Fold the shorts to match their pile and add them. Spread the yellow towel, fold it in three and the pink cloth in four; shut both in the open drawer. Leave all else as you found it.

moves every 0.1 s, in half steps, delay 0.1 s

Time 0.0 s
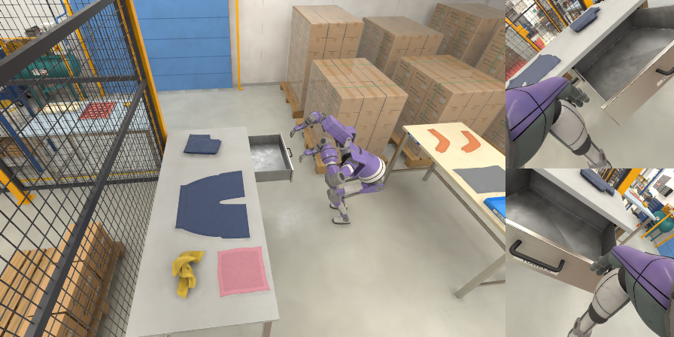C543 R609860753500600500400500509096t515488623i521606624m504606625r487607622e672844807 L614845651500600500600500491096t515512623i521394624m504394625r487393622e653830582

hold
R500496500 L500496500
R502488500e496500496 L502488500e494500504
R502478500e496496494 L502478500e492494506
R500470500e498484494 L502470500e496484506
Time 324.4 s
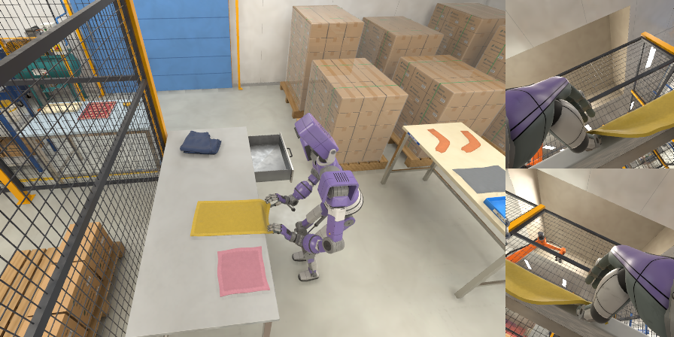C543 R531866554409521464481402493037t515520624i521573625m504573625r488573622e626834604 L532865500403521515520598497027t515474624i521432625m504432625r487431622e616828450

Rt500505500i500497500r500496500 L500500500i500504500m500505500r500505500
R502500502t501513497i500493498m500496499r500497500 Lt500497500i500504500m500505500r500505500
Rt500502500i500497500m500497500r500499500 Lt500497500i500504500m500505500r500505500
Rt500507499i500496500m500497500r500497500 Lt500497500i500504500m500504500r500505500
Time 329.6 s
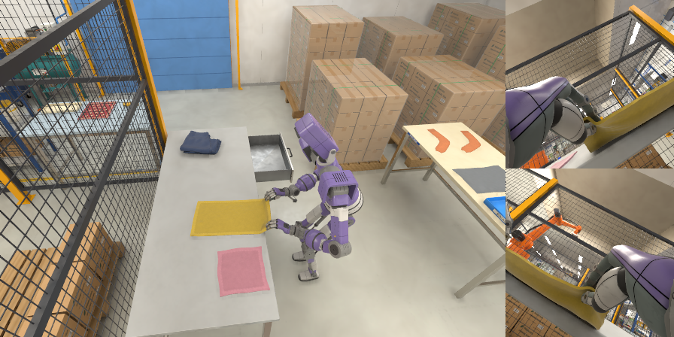C543 R529854554418548468455412483000t516540623i521556624m505550625r487549621e638828608 L528855499413548514547588493000t514457622i526449624m503445625r487452622e620819438

R484478498508500481500 L484476498498500480500
R482478498508500481500 L482478500498500482500
R480478498508500481500 L480478500496500481500
R478478500508500483500 L478478498496500479500
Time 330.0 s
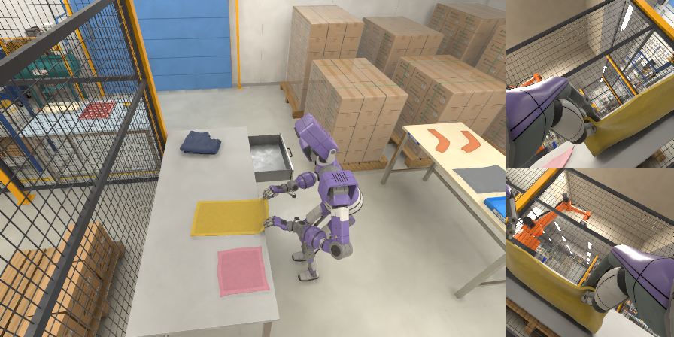C543 R525850554426561471443421478000t516540623i521556624m505550625r487549621e641828605 L524850499422561513560579491000t514457622i526449624m503445625r487452622e620815435

R478478500508500481500 L476478499496500479500
R476480497506500481500 L476480499496500479500
R474482497506500481500 L474482499498500480500
R472484499508500481500 L472484499498500478500
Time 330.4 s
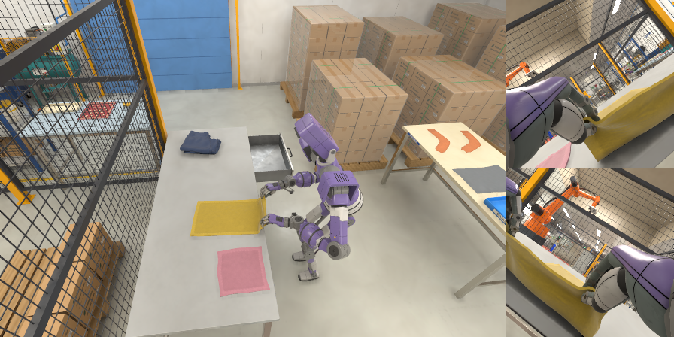C543 R521846554436573475432431474000t516540623i521556624m505550625r487549621e638831597 L520846499432572511571569489000t514457622i526449624m503445625r487452622e615813432

R472486499508500481500e457518473 L472486499496500479500
R472486497508500483500e451518485 L472486499496500481500
R476490499506500485500e455516493 L476490499498500484500
R484492500503500488500e464512500 L484492500499500488500
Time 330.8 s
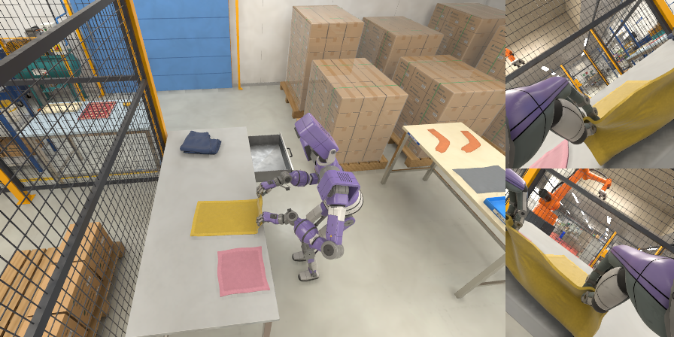C543 R515843553446582479424442470000t516540623i521556624m505550625r487549621e629835591 L514843499443582509581558487000t514457622i526450624m503445625r487452622e607810430

R488492499503502492500e471506505 L490492499499500492500
R494496499e483502504 L494496499499500494500
Re496500502
hold
